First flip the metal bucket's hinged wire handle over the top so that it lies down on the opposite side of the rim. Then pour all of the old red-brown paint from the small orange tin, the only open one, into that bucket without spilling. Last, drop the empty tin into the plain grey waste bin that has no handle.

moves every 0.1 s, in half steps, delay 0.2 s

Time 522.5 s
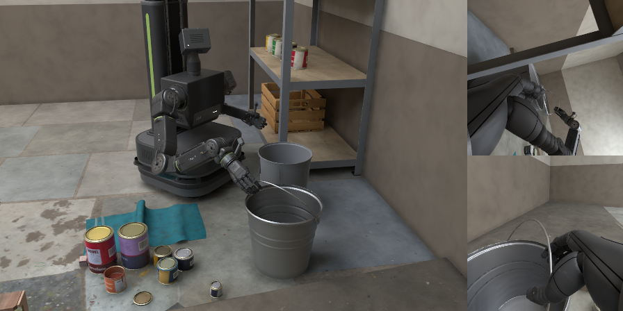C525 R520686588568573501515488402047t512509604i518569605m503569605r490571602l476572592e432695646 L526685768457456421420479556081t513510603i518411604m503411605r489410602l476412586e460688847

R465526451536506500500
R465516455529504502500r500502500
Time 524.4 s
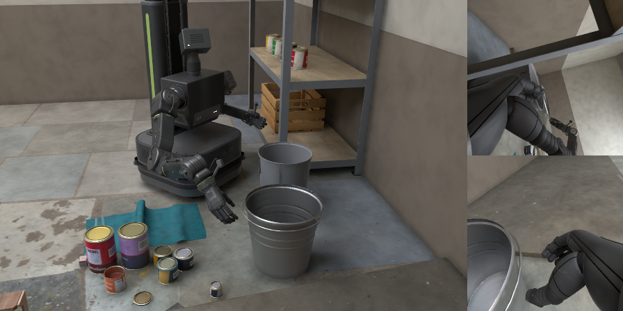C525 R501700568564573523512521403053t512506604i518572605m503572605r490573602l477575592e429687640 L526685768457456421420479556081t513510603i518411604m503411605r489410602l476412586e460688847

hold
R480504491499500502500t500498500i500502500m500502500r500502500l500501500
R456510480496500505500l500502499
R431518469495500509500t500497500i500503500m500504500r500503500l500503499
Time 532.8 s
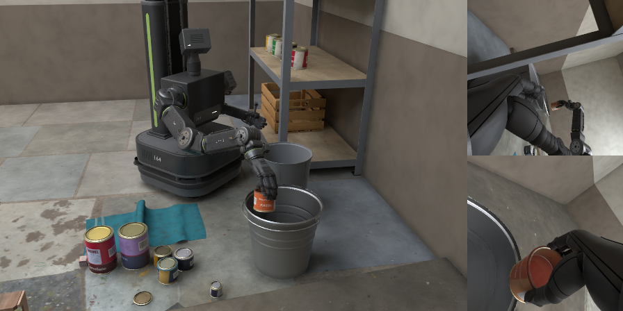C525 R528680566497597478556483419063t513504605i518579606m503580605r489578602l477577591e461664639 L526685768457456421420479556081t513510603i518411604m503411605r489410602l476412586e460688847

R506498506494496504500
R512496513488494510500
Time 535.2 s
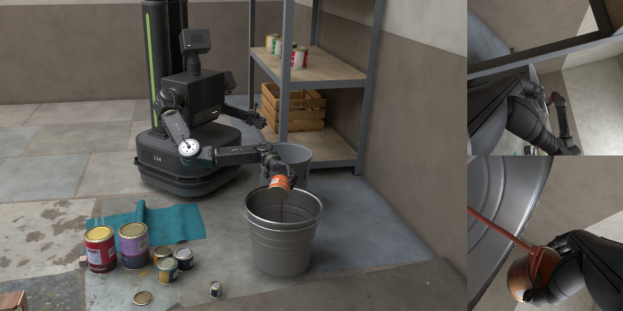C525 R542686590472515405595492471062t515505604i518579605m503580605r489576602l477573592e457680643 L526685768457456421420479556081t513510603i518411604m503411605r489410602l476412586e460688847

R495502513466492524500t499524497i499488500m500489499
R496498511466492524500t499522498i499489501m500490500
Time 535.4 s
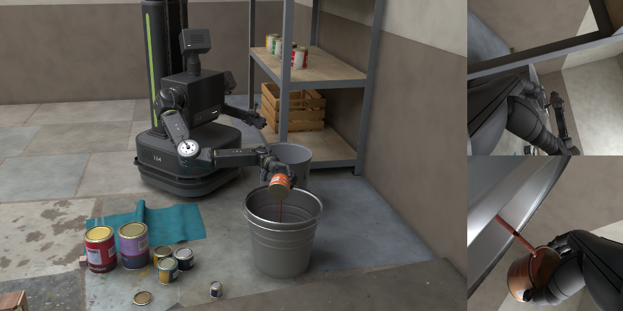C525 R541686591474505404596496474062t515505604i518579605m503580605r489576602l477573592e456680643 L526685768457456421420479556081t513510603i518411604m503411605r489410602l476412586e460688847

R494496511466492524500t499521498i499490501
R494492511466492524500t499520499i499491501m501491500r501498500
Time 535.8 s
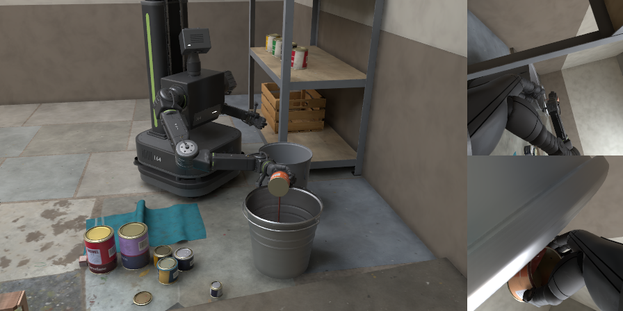C525 R541685593480481404597506479062t515504604i518579605m502580605r489576602l477573592e454680642 L526685768457456421420479556081t513510603i518411604m503411605r489410602l476412586e460688847

R493486508466492524500t499527496i499487500m501489499
R492484510467492522500t500533494i499483500m501487499r500497500
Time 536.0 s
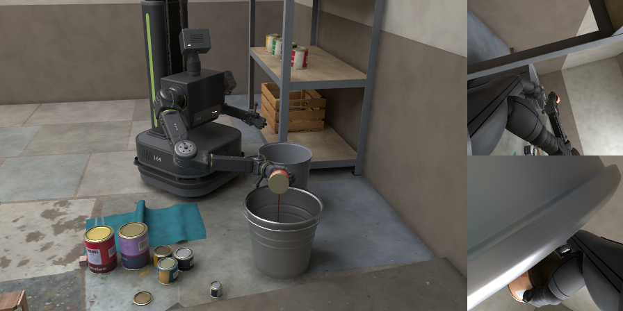C525 R540684594486466407597513480062t515504605i518579605m503580605r489576602l477573592e451680641 L526685768457456421420479556081t513510603i518411604m503411605r489410602l476412586e460688847

R495484509470494519500t500534493i499482500m501486499r500496500
R495486507477494515500
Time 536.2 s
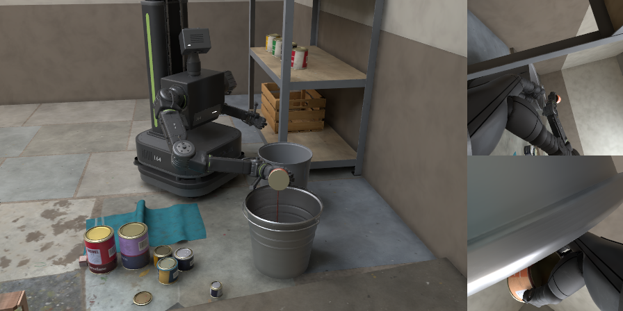C525 R540683595490458410597517481062t515504605i518579605m503580605r489576602l477573592e450680640 L526685768457456421420479556081t513510603i518411604m503411605r489410602l476412586e460688847

R497490503487496508500t500532494i499484500m501487499
R497494501t500529495i499485500m501488499
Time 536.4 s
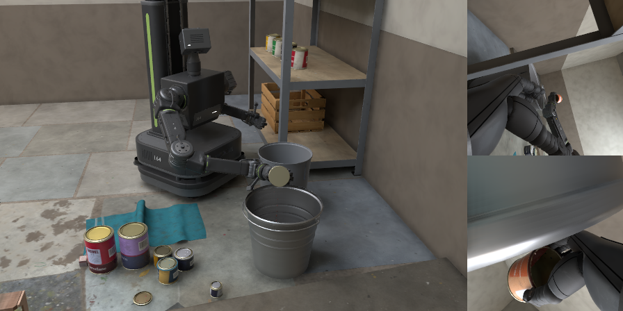C525 R540681596496447415596522482061t515505605i518579605m503580605r489576602l477573592e448679639 L526685768457456421420479556081t513510603i518411604m503411605r489410602l476412586e460688847

Rt499526496i499487500m501489499r501497500
Rt499523497i499488500
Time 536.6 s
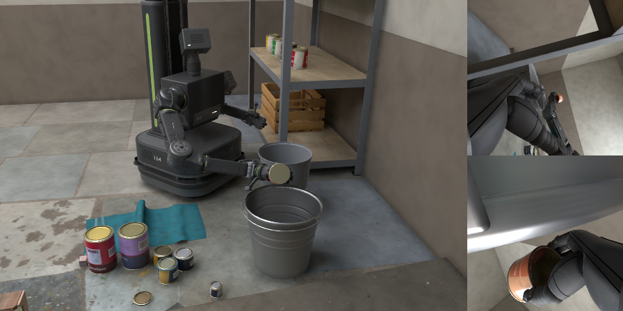C525 R539680596498444417595524482062t515505605i518579605m503580605r489576602l477573592e447678638 L526685768457456421420479556081t513510603i518411604m503411605r489410602l476412586e460688847

Rt499521498i499490501m501490500r501498500
R500498500502500501500t499523498i499489501
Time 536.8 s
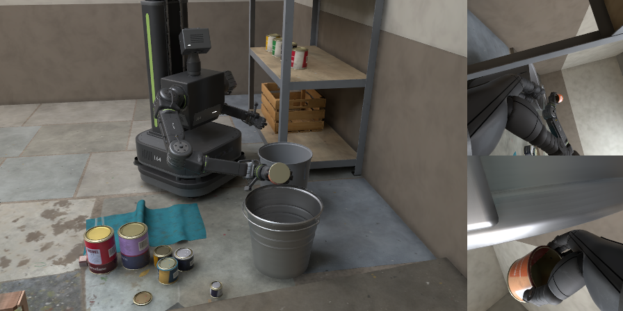C525 R540680596498444417595524482062t515504604i518579605m503580605r489576602l477573592e447678639 L526685768457456421420479556081t513510603i518411604m503411605r489410602l476412586e460688847

R503502497511498500500t500533494i499483500m501487499r500496500
R505504493524498498500t500535493i499482500m501486499
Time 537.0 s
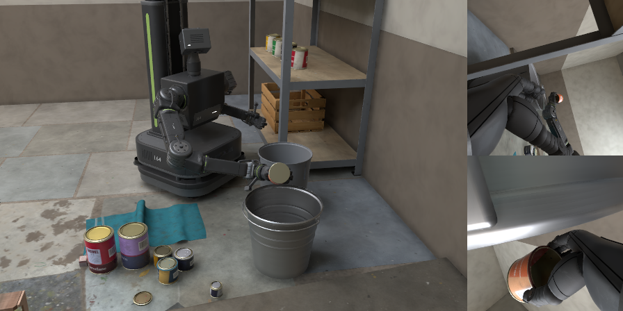C525 R540680596498444417595523482062t515504604i518579605m503580605r489576602l477573592e447678639 L526685768457456421420479556081t513510603i518411604m503411605r489410602l476412586e460688847

R508508490539494497500e496486492
R511508487551492495500
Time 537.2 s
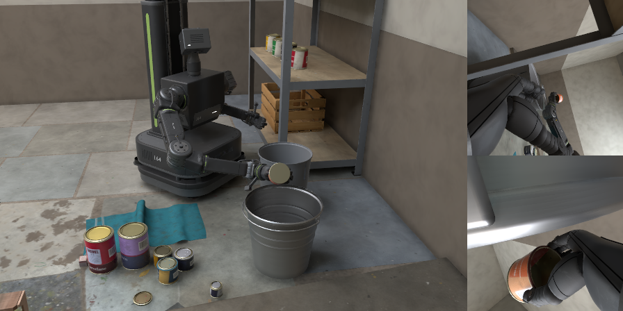C525 R540680596499447415596524483062t515505604i518579605m503580605r489576602l477573592e447678638 L526685768457456421420479556081t513510603i518411604m503411605r489410602l476412586e460688847

R514508490557492495500
R513504492562492495500
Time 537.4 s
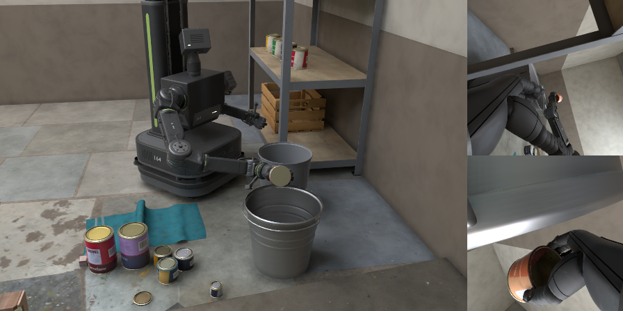C525 R540681595499455411596525486061t515505604i518579605m503580605r489575602l477573592e447678638 L526685768457456421420479556081t513510603i518411604m503411605r489410602l476412586e460688847

R513500500562490493500
R512492507562488493500
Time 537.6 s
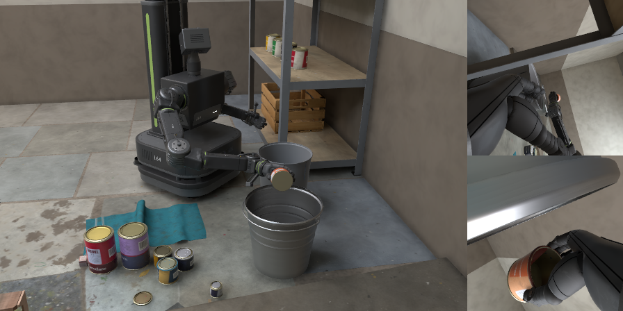C525 R542683594501471404597525493061t515505604i518579605m503580605r489575602l477573592e446676637 L526685768457456421420479556081t513510603i518411604m503411605r489410602l476412586e460687847

R512486519562488493500t500533494i499483500l500499500
R512478532562488493500
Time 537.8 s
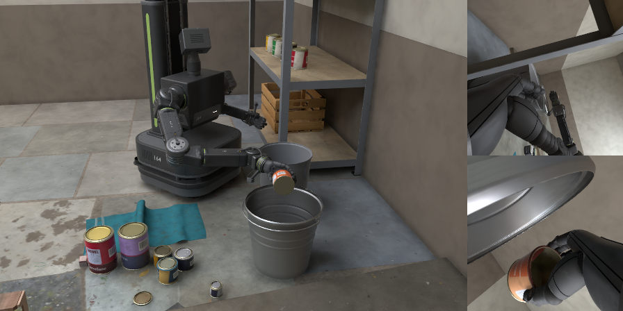C525 R543684594504495400597523503061t515505604i518579605m503580605r489575602l477573592e445673636 L526685768457456421420479556081t513510603i518411604m503411605r489410602l476412586e460688847

R513470552563486491500t500531494i499484500m501487499e497464486
R517462572560484492500
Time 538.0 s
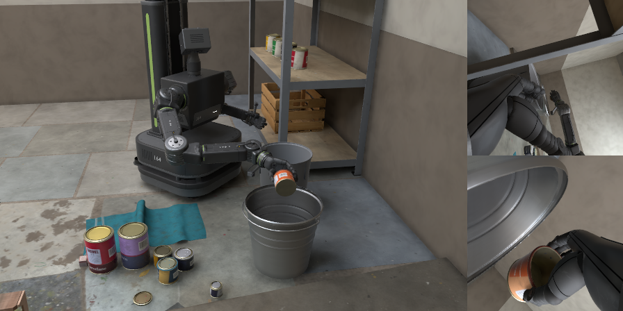C525 R544684595507510401597521509061t515505605i518579605m503580605r489575602l477573592e445672635 L526685768457456421420479556081t513510603i518411604m503411605r489410602l476412586e460687847

R515458593553484494500
R516458608544482495500
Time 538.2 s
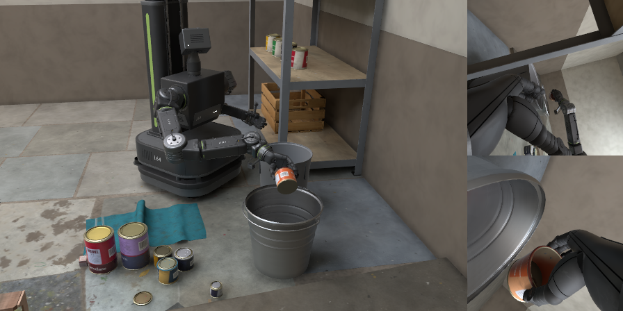C525 R546682599511529405597516516061t515505605i518579605m503580605r489575602l477572592e445669634 L526685768457456421420479556081t513510603i518411604m503411605r489410602l476412586e460688847

R515466618536482496500t500530495i499485500
R515472622529482496500
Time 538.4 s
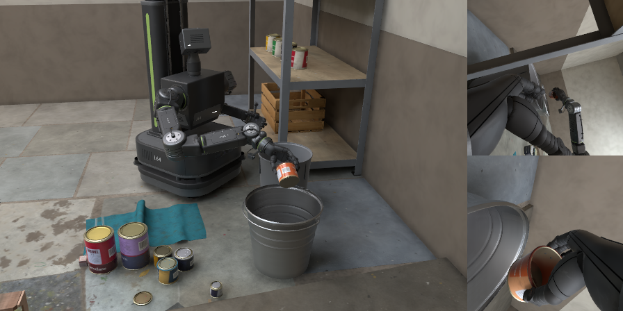C525 R548678610518548414596509525061t515505604i518579605m503580605r489575602l477572592e446666633 L526685768457456421420479556081t513510603i518411604m503411605r489410602l476412586e460688847

R515480624525482496500t500529495
R515486624522480497500m501488499r501497500
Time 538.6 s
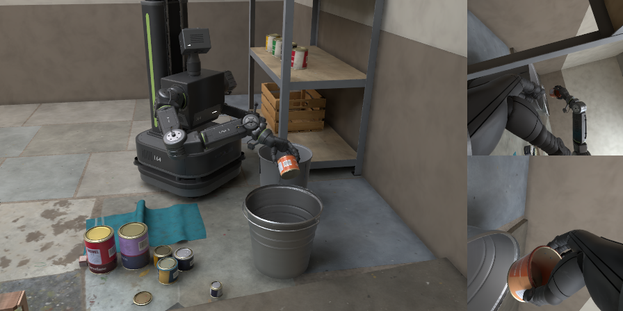C525 R549676618523554419595505530061t515505604i518579605m503580605r489575602l477572592e446665633 L526685768457456421420479556081t513510603i518411604m503411605r489410602l476412586e460688847

R513490624522480499500
R510494625520480499500
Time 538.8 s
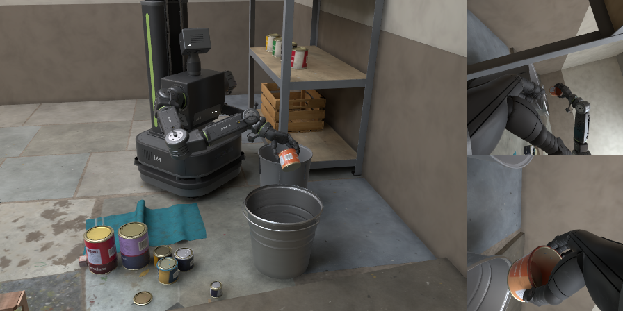C525 R551674632529561427593500537062t515505604i518579605m503580605r489575602l477572592e450666635 L526685768457456421420479556081t513510603i518411604m503411605r489410602l476412586e460688847

R508498626520480499500
R508504626520480499500e536510519
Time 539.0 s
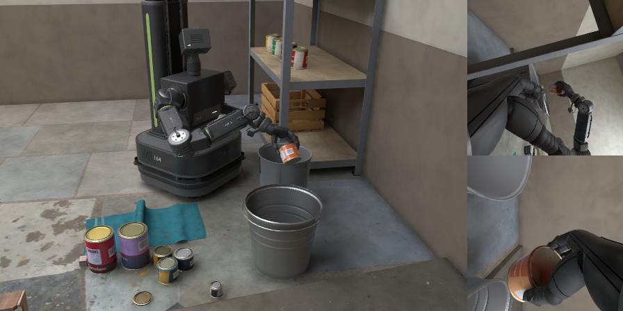C525 R552673644534566433590498543062t515505604i518579605m503580605r489575602l477572592e453667636 L526685768457456421420479556081t513510603i518411604m503411605r489410602l476412586e460688847

R505508623519480500500t499528496i499486500
R503516620519480500500
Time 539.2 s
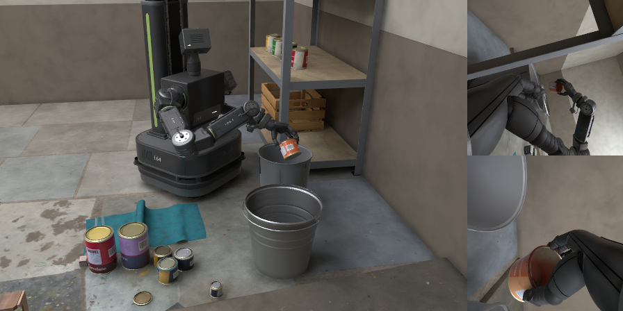C525 R553673655538570439587494549062t515505604i518579605m503580605r489575602l477572592e456668638 L526685768457456421420479556081t513510603i518411604m503411605r489410602l476412586e460688847

R502532613520480503500
R499552602522482504500
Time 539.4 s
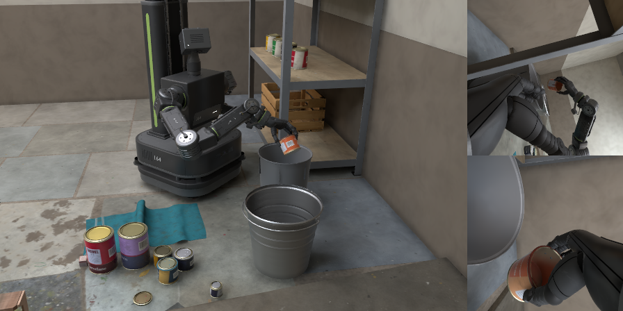C525 R554674664541572444585492552062t515505604i518579605m503580605r489575602l477572592e458668639 L526685768457456421420479556081t513510603i518411604m503411605r489410602l476412586e460687847

R497568584519484507500
R496576564516488508500
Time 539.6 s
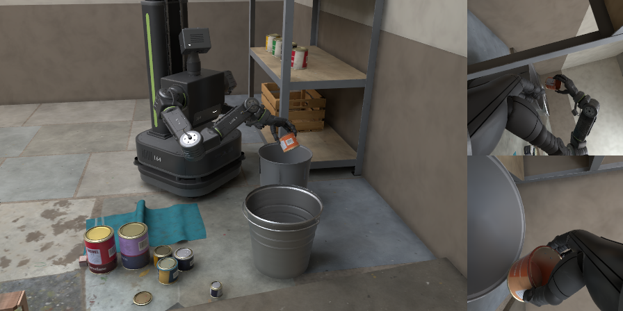C525 R554676675544576451582489557062t515504604i518578605m503580605r489575602l477572592e461671641 L526685768457456421420479556081t513510603i518411604m503411605r489410602l476412586e460687847

R496572545514490507500t500530495
R497564533511494506500t500534493i499483500m501487499r500496500
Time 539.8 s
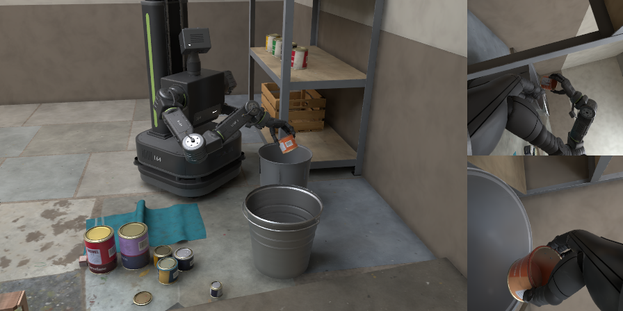C525 R554684685545580460578487561062t515504604i518578605m503579605r489575602l477572592e462677645 L526685768457456421420479556081t513510603i518411604m503411605r489410602l476412586e460687847

R498540518508496503500t500535493m501486499
hold
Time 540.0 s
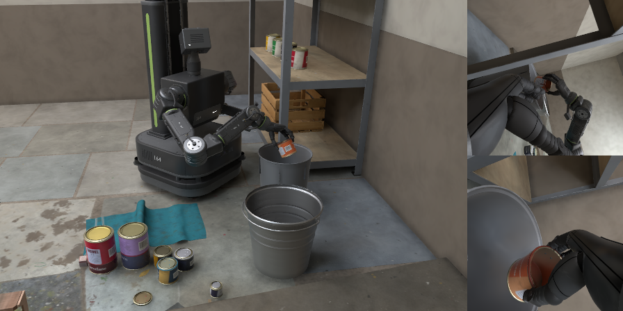C525 R554690688544582464577486562062t515504604i518578605m503579605r489575602l477572592e462679645 L526685768457456421420479556081t513510603i518411604m503411605r489410602l476412586e460687847

Rt500533494m501487499
Rt500532494i499484500
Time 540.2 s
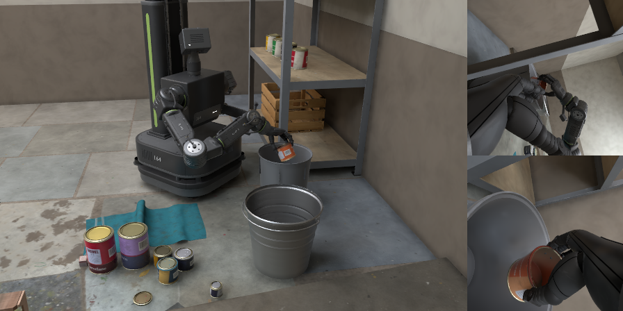C525 R554695691543584467576486563061t515505604i518578605m503579605r489575602l477572592e461682647 L526685768457456421420479556081t513510603i518411604m503411605r489410602l476412586e460687847

Rt500531495i499485500
R500500500t500523498i499489501m501491500r501498500
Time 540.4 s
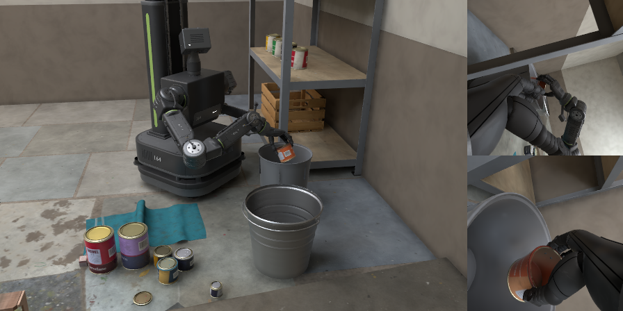C525 R554695691543584467576485563061t515505604i518578605m503579605r489575602l477572592e461682647 L526685768457456421420479556081t513510603i518411604m503411605r489410602l476412586e460687847

Rt500508500i500496500m500497500r500499500
R499502502t500499500i500501500m500501500r500501500
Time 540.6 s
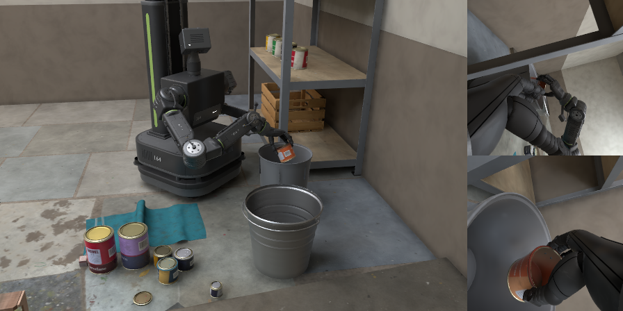C525 R554695691543584467576485563062t515505604i518578605m503579605r489575602l477572592e461682647 L526685768457456421420479556081t513510603i518411604m503411605r489410602l476412586e460687847

R499504502t500499500i500501500m500501500r500502500
R500500500t500499500i500502500m500502500r500503500
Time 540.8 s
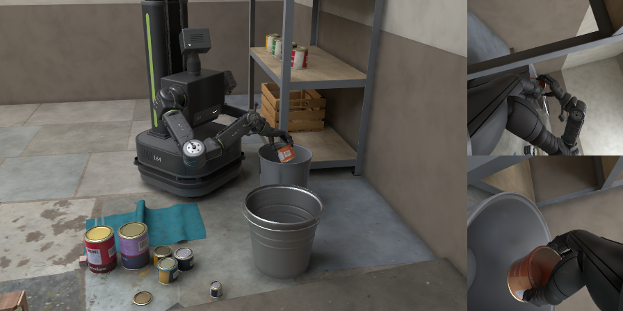C525 R554695691543584467576485563063t515504604i518579605m503580605r489575602l477572592e461682647 L526685768457456421420479556081t513510603i518411604m503411605r489410602l476412586e460687847

R501480498t500499500i500502500m500503500r500503500l500501500
R501456498499500497500t499495499i500505500m500506500r500505500l500506498
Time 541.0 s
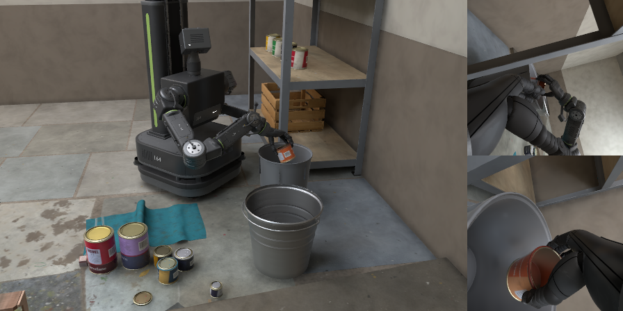C525 R554696691543584467576485563066t515502604i518580605m503581605r489576602l477572592e461682647 L526685768457456421420479556081t513510603i518411604m503411605r489410602l476412586e460687847

R503430499500500494500t499488499i500508499m500508500r500508500l500511496
R503410499501498492500t498488499m501506500r501511500l500511496
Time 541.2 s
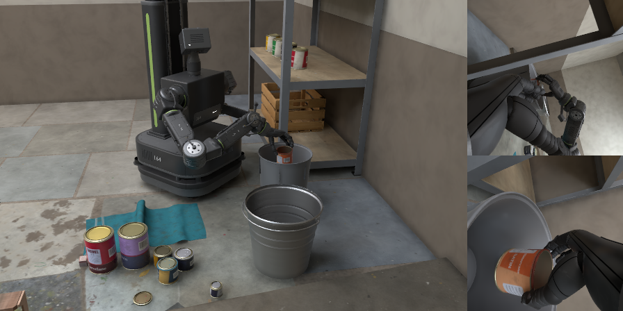C525 R554695691543584467576485563067t515501604i518581605m503582605r489578602l477572592e461682647 L526685768457456421420479556081t513510603i518411604m503411605r489410602l476412586e460687847

R503400499501498492500i499504499l500509496
R503398497501500492500l500506497
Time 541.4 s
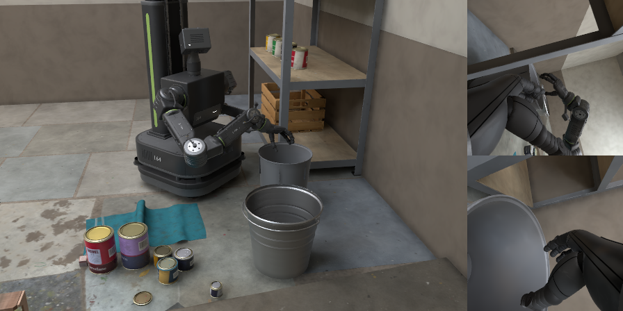C525 R554689691544583467576484563076t515497604i519586605m503587605r489582602l477577591e462679646 L526685768457456421420479556081t513510603i518411604m503411605r489410602l476412586e460687847

R503410499500500494500t499500500
R503428499500500494500
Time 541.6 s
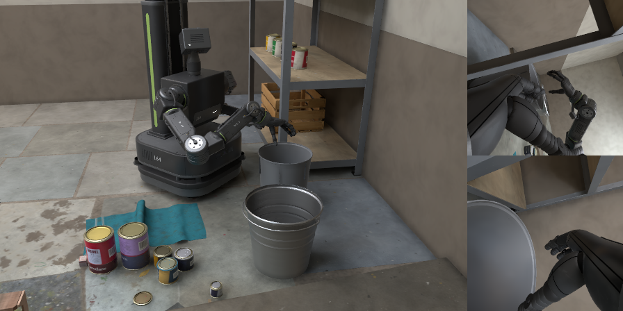C525 R555678690547582468575482564080t513489603i518589604m503589605r490590602l477585587e465673645 L526685768457456421420479556081t513510603i518411604m503411605r489410602l476412586e460687847

R503456499
hold
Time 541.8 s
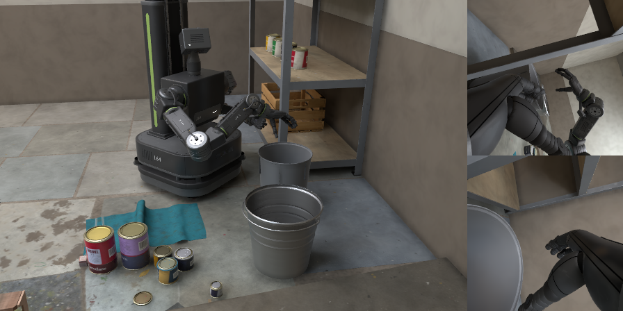C525 R555672690549581468575480563080t513489603i518590604m503590605r490590602l477587586e466671645 L526685768457456421420479556081t513510603i518411604m503411605r489410602l476412586e460687847

R500494500
hold
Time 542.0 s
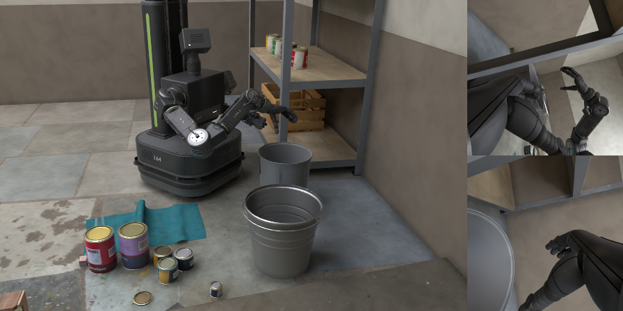C525 R555667690550581468574479564080t513489603i518590604m503590605r490590602l477588586e468669645 L526685768457456421420479556081t513510603i518411604m503411605r489410602l476412586e460687847

hold
hold
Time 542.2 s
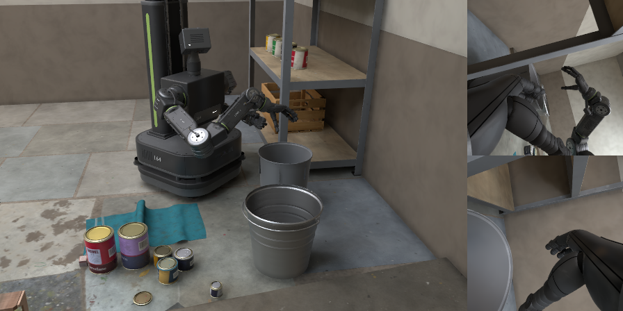C525 R555666690550580468574479564080t513489603i518590604m503590605r490590602l477588586e468669645 L526685768457456421420479556081t513510603i518411604m503411605r489410602l476412586e460687847

hold
hold
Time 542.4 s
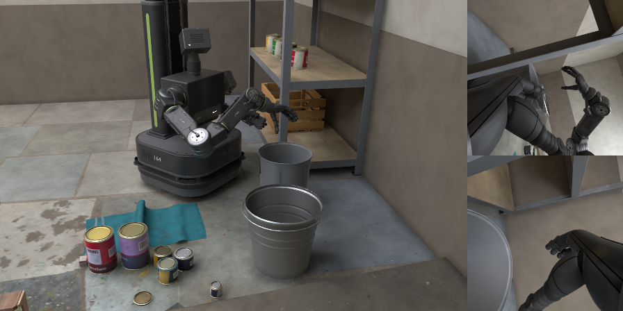C525 R555666690550580468574479564080t513489603i518590604m503590605r490590602l477588586e468669645 L526685768457456421420479556081t513510603i518411604m503411605r489410602l476412586e460687847

hold
hold
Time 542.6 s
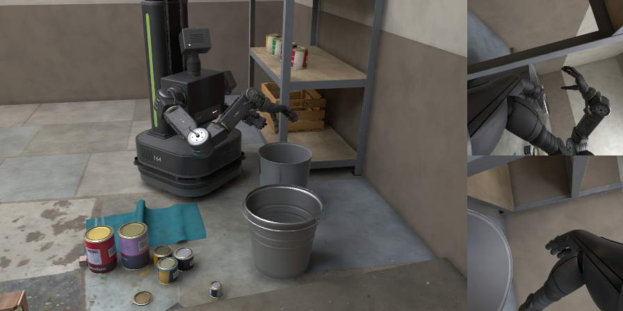C525 R555666690550580468574479564080t513489603i518590604m503590605r490590602l477588586e468669645 L526685768457456421420479556081t513510603i518411604m503411605r489410602l476412586e460687847

hold
hold
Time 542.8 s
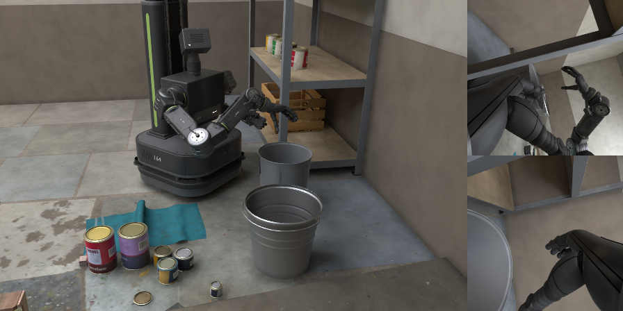C525 R555666690550580468574479564080t513489603i518590604m503590605r490590602l477588586e468669645 L526685768457456421420479556081t513510603i518411604m503411605r489410602l476412586e460687847

hold
hold
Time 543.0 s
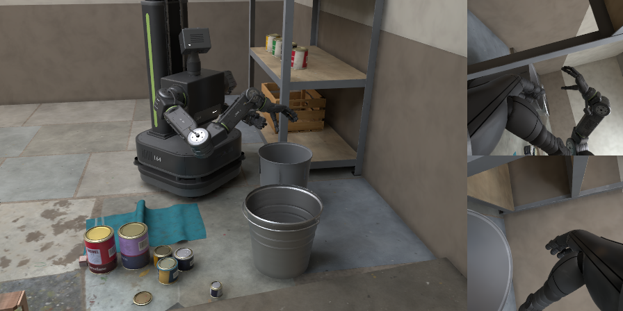C525 R555666690550580468574479564080t513489603i518590604m503590605r490590602l477588586e468669645 L526685768457456421420479556081t513510603i518411604m503411605r489410602l476412586e460687847

hold
hold
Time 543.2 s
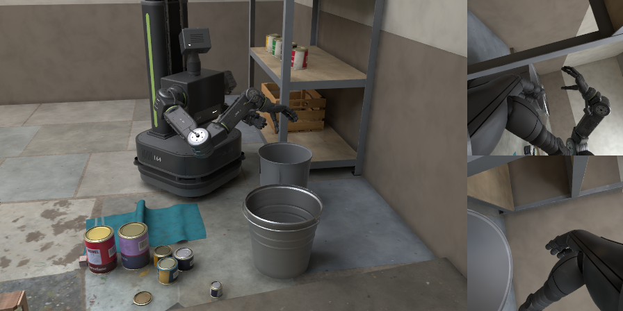C525 R555666690550580468574479564080t513489603i518590604m503590605r490590602l477588586e468669645 L526685768457456421420479556081t513510603i518411604m503411605r489410602l476412586e460687847

hold
hold
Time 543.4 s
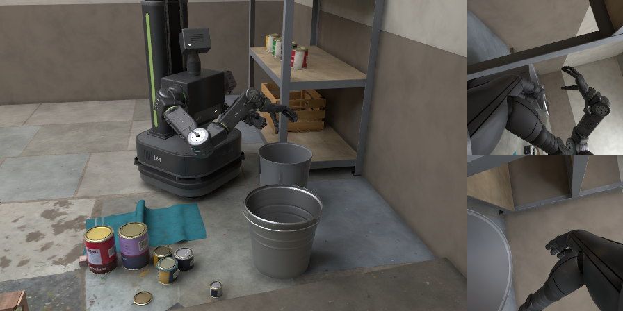C525 R555666690550580468574479564080t513489603i518590604m503590605r490590602l477588586e468669645 L526685768457456421420479556081t513510603i518411604m503411605r489410602l476412586e460687847

done
